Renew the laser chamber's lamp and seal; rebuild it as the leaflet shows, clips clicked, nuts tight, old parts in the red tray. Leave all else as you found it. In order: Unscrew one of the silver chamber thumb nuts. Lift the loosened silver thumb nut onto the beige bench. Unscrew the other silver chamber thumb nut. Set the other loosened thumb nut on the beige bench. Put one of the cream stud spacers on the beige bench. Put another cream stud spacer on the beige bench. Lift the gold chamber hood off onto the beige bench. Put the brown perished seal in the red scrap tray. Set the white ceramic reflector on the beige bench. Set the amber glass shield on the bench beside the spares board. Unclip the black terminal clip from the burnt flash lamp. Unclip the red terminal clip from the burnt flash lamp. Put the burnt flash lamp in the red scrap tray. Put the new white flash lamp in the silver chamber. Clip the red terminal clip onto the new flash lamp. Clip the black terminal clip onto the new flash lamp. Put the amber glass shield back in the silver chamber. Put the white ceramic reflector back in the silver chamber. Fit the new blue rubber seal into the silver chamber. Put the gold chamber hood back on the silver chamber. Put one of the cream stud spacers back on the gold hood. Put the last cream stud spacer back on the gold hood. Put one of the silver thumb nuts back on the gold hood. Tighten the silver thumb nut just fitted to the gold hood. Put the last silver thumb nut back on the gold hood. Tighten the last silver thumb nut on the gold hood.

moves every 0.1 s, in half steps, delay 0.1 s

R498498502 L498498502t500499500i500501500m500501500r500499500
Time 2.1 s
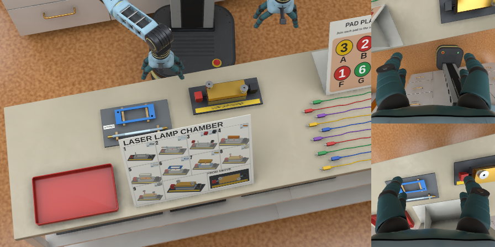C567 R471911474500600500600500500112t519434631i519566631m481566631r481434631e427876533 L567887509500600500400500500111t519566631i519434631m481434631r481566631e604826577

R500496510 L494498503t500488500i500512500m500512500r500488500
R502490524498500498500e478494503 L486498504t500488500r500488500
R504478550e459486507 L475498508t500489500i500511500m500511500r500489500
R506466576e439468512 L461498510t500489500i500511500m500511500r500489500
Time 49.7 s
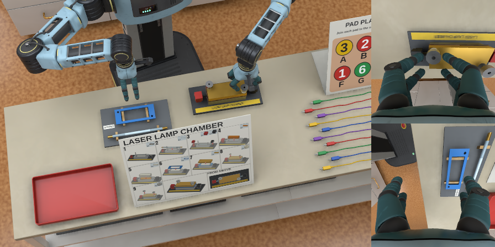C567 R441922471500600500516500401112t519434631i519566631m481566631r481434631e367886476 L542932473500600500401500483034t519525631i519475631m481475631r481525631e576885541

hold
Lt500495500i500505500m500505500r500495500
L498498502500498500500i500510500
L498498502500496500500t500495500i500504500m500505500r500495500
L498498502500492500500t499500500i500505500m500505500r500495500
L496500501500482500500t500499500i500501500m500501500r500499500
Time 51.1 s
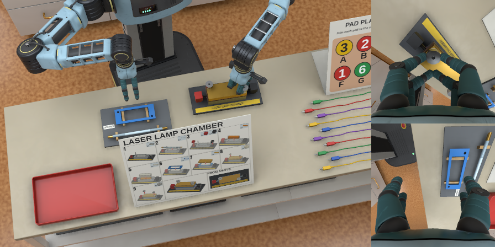C567 R441922471500600500516500401112t519434631i519566631m481566631r481434631e367886476 L538932471500600500455500411021t518519631i519482631m481494626r481506627e574884538

L501496480500356498500
L505496481498356498500
L509496482498356498500
L514496484498356500500
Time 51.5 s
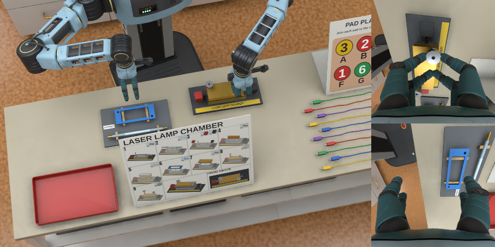C567 R441922471500600500516500401112t519434631i519566631m481566631r481434631e367886476 L538932467500600500543500410021t518519631i519482631m481494627r481506627e572883535

L518496487500356500500e493488493
L521496491500356500500
L522494497500356500500
L522496500500356500500
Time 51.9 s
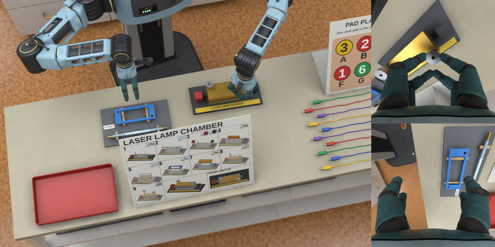C567 R441922471500600500516500401112t519434631i519566631m481566631r481434631e367885476 L541932464500600500592500461021t518519631i519482631m481494627r481506627e571881535

L523498504500356500500
L522498509500356500500
L520498513500364500500
L514496512500402500500
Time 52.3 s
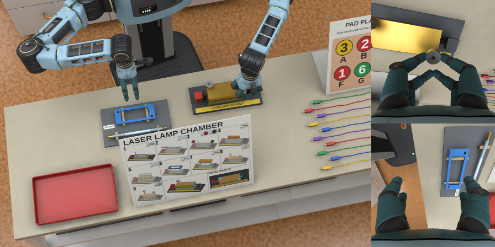C567 R441922471500600500516500401112t519434631i519566631m481566631r481434631e367885476 L544931464500600500591500540021t518519631i519482631m481494627r481506627e572880536

L507498507
hold
hold
Li499526488
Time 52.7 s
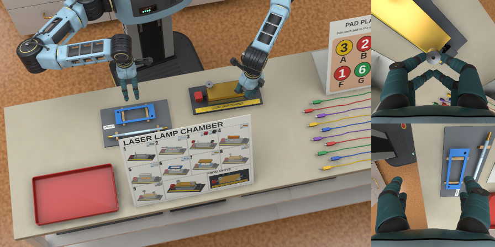C567 R441922471500600500516500401112t519434631i519566631m481566631r481434631e367885476 L546931466500600500566500575021t518519631i519482631m481494627r481506627e573880538

Li499526488
L498490502i499526488
L498474502i498526488
L499462506500514500500i498526488
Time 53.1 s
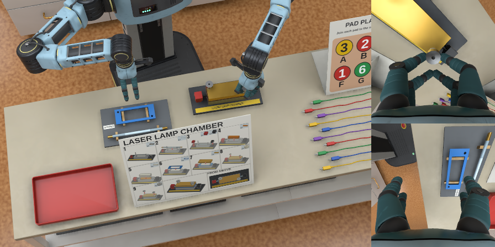C567 R441922471500600500516500401112t519434631i519566631m481566631r481434631e367885476 L546931466500600500566500575021t518519631i519482631m481494627r481506627e573880538

L498462511500540500500t501484494i498526488
L497470517500574500500i498526488
L497474519500608500500i498526488e504492510
L498478523500630500500i498526488
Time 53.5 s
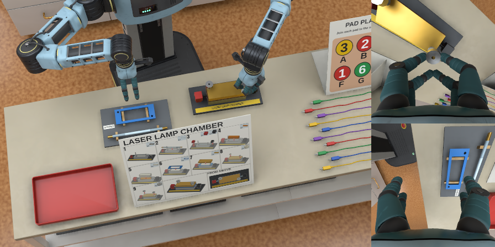C567 R441922471500600500516500401112t519434631i519566631m481566631r481434631e367885476 L546926467500600500579500562021t519519631i519482631m481494627r481506627e573878538

L495482531500640500500i498526488
L492490540500642500500i498526487
L492496548500644500500i498526487
L492500552500644498500i498526487
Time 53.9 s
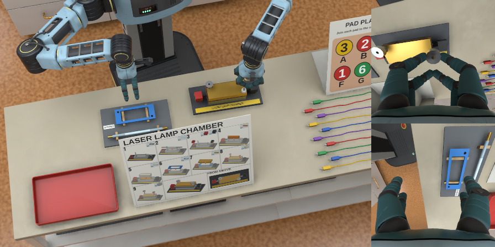C567 R441922471500600500516500401112t519434631i519566631m481566631r481434631e367886476 L545923471500600499600500491021t519519631i519482631m481494627r481506627e575878541

L492500554500644498500i498526488
L491504556502644500500i498526488e518508534
L489508556502644500500i499526487
L489510556502646500500i499526487
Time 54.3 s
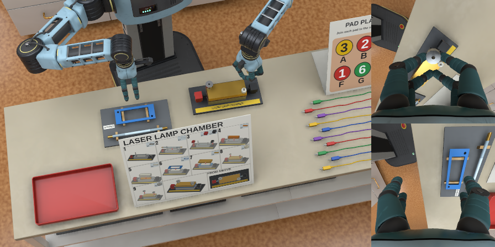C567 R441922471500600500516500401112t519434631i519566631m481566631r481434631e367886476 L544923479500600499561499421021t519519631i519482631m481494627r481506627e578881547

L491510556500646500500i499526487
L492516554500644500500i499526487
L493524548502644500500i499526487
L493534542502644500500i499526487e510516527
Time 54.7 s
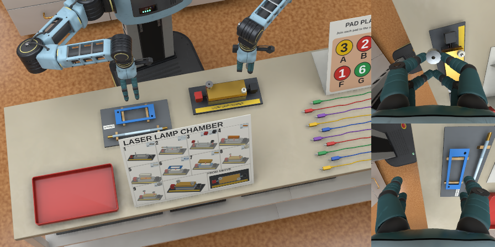C567 R441922471500600500516500401112t519434631i519566631m481566631r481434631e367886476 L542925488500600499483499401020t519519631i519482631m481494627r481506627e581883554

L492538538502644500500i499526487
L493540534500644500500i499526487
L497542529500644500500
L497546521500644500500
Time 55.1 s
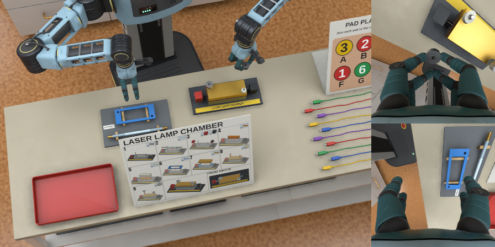C567 R441922471500600500516500401112t519434631i519566631m481566631r481434631e367886476 L541932495500600500411500454020t519519631i519482631m481494627r481506627e583887559

L498550512500644500500
L497552509500646500500e501516504
L499550506500646500500e501510504
L499544506500644500500
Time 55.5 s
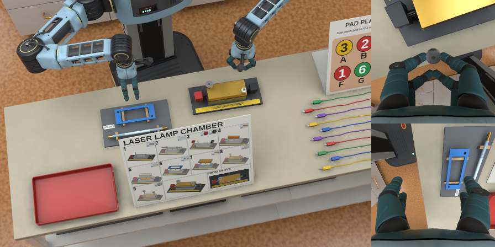C567 R441922471500600500516500401112t519434631i519566631m481566631r481434631e367886476 L541939497500600500403500524020t519519631i519482631m481494627r481506627e584890560

L499536504500644500500
L499532504500632500500
L498528502500610500500
L500526502500578500500
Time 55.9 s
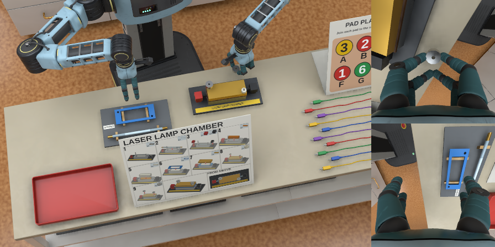C567 R441922471500600500516500401112t519434631i519566631m481566631r481434631e367886476 L541946498500600500450500587020t519519631i519482631m481494627r481506627e584892561

L500524502
L500520502500518500500
L498516500
hold
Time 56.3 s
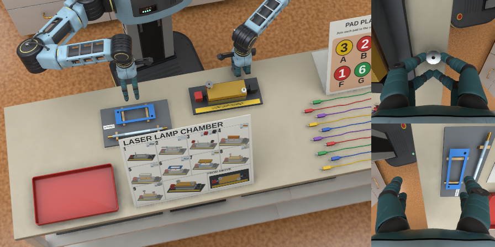C567 R441922471500600500516500401112t519434631i519566631m481566631r481434631e367886476 L541950498500600500482500598020t519519631i519482631m481494627r481506627e584893561

L498504500
hold
hold
hold
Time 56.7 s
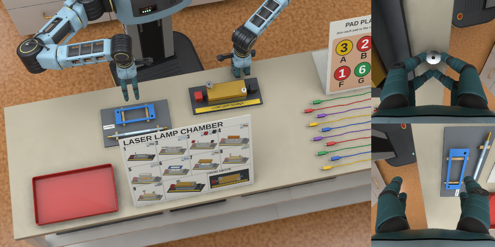C567 R441922471500600500516500401112t519434631i519566631m481566631r481434631e367886476 L541952498500600500483500598020t519519631i519482631m481494627r481506627e584894561

hold
Lt499488496i500520491m500508496r500492496
Lt500496499i500507498m500503499r500497499
L500498502t500501500i500499500m500499500r500501500
Lt500503500i500497500m500497500r500503500
Lt500505500i500495500m500495500r500505500
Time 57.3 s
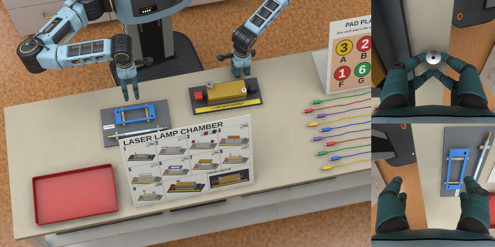C567 R441922471500600500516500401112t519434631i519566631m481566631r481434631e367886476 L541952498500600500483500598023t519520631i519481631m481493627r481507627e584894561

Lt500508499i500493499m500486502r500514502
L498498502t500504500i500495500m500485503r500515503
Lt500501500m500487503r500512503
Lr500507502
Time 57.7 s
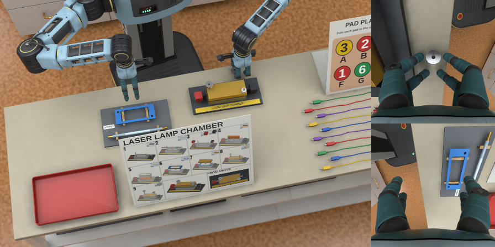C567 R441922471500600500516500401112t519434631i519566631m481566631r481434631e367886476 L541952498500600500483500598036t519527631i519474631m481482629r481518629e584894561

L500494502m500496501r500504501
L500488502
L500474502r500502500
L498454500500502500500m500499500
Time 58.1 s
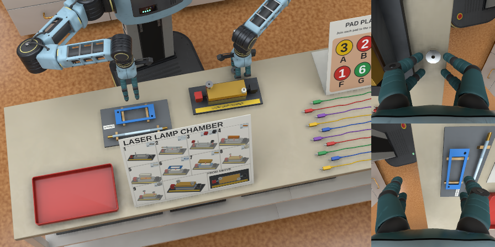C567 R441922471500600500516500401112t519434631i519566631m481566631r481434631e367886476 L541951498500600500483500598036t519526631i519474631m481475631r481525631e584893561

L498424500500510500500
L496398499500520500500
L486386486500532500500e492458473
L469392471500542500500
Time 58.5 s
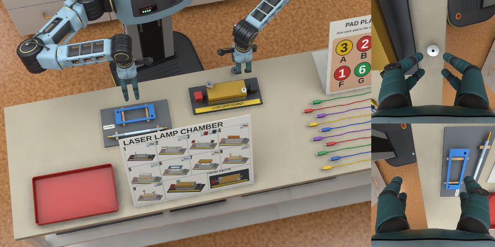C567 R441922471500600500516500401112t519434631i519566631m481566631r481434631e367886476 L541941497500600500487500599036t519526631i519474631m481475631r481526631e584891561

L446416444500548500500
L427440423500550500500
L412462409500550500500
L408474405500550500500
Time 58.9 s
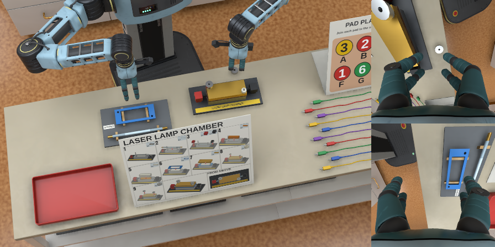C567 R441922471500600500516500401112t519434631i519566631m481566631r481434631e367886476 L534925490500600500512500599036t519526631i519474631m481474631r481526631e580884550

L415482414500550500500
L430486430498548500500
L449492449498542500500
L466496467498534500500
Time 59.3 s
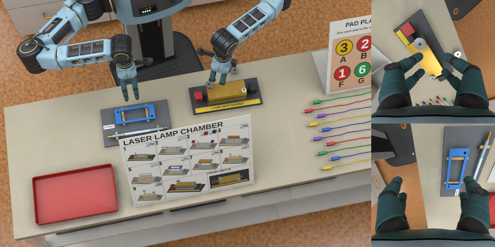C567 R441922471500600500516500401112t519434631i519566631m481566631r481434631e367886476 L520922475500600501539499592036t519526631i519474631m481474631r481526631e569882532

L481498481498522500500
L490498489
hold
hold
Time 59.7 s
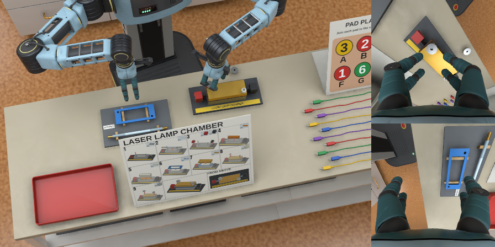C567 R441922471500600500516500401112t519434631i519566631m481566631r481434631e367886476 L516921470500600501552499585036t519526631i519474631m481474631r481526631e564881527

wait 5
L500500502
hold
hold
L500516502
L500532502500498500500e505508503
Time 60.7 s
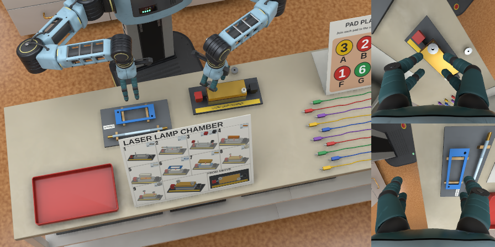C567 R441922471500600500516500401112t519434631i519566631m481566631r481434631e367886476 L516921470500600500553500585036t519526631i519474631m481474631r481526631e564882527

L500550502
L501554504
L501546504
L500534502
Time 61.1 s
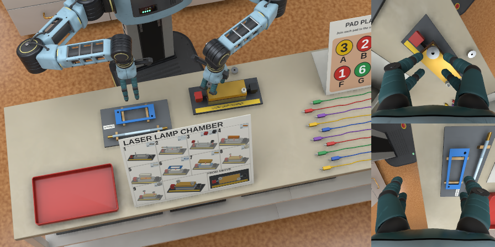C567 R441922471500600500516500401112t519434631i519566631m481566631r481434631e367886476 L516930470500600500552499585036t519526631i519474631m481474631r481526631e565884527

L500522502
L500514502
hold
hold
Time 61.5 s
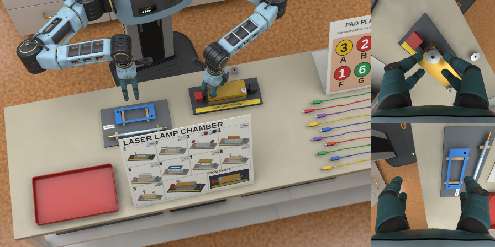C567 R441922471500600500516500401112t519434631i519566631m481566631r481434631e367886476 L516933470500600500552500585036t519526631i519474631m481474631r481526631e566886527

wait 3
Lt500489500i500512499m500511500r500489500
L500498502498498500500i500513499
L500498502498496500500t500489500i500511500m500511500r500489500
L501498504500492500500t500494497i500512495m500509496r500490496
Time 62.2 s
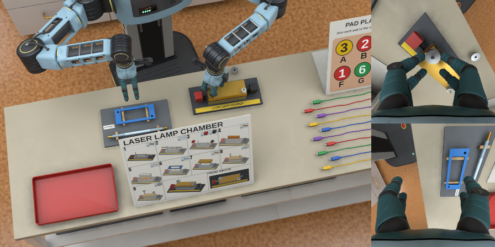C567 R441922471500600500516500401112t519434631i519566631m481566631r481434631e367886476 L516933470500600500552500586023t519519631i519479631m481481631r481519631e566886527

L501500504500482500500t500483491i500529485m500523487r500476487
L501500506500468500500t500473484i500542472m500534476r500466476
L502498514500430500500t500473485i500542472m500528480
L503498520500394500500t500470484i500543471m500527481r500473481
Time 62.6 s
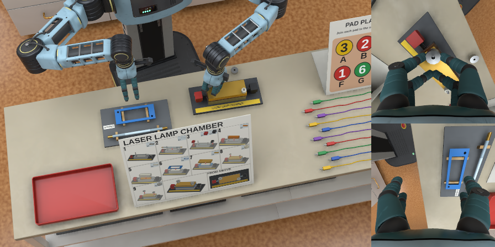C567 R441922471500600500516500401112t519434631i519566631m481566631r481434631e367886476 L516933471500600500541500591020t519518630i519482631m481495625r481505625e566886528

L500498524500364500500
L496498525500352500500e510490513
L492496524500348500500e506484509
L487496522500348500500
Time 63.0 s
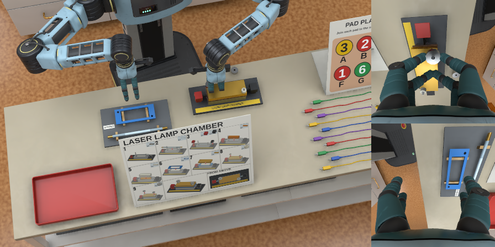C567 R441922471500600500516500401112t519434631i519566631m481566631r481434631e367886476 L516933474500600500469500595020t519518630i519482631m481495626r481505626e568884530

L483498519500348502500
L480498515500348502500
L477498510500348500500
L477498506500348500500
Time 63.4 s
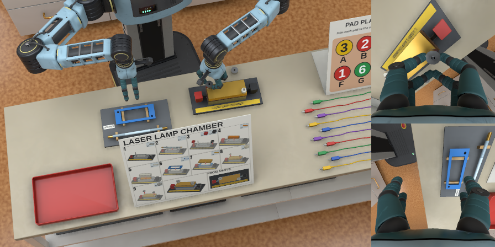C567 R441922471500600500516500401112t519434631i519566631m481566631r481434631e367886476 L513933477500600500408500538020t519518630i519482631m481495626r481505626e568883530

L476498500500348500500
L477498496498348500500e484484486
L480498489498348500500e484484486
L484496486498348500500e482480487
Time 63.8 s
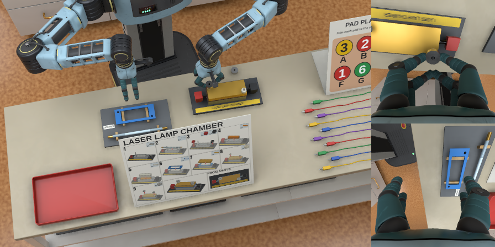C567 R441922471500600500516500401112t519434631i519566631m481566631r481434631e367886476 L510933477500600500407501464020t519518630i519482631m481495626r481505626e566882528

L487498482500348500500
L491496479500346500500
L497498478500346500500
L500498478498348500500
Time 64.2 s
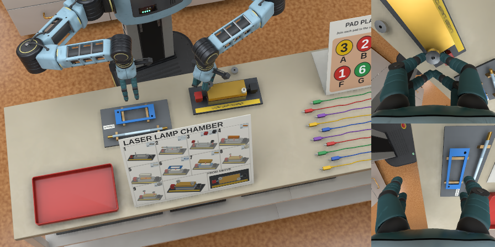C567 R441922471500600500516500401112t519434631i519566631m481566631r481434631e367886476 L507933474500600501466501406020t519518630i519482631m481495626r481505626e563879526

L507496479498348500500
L511496482498348500500
L516498483500348500500e494482501
L518498487500348498500
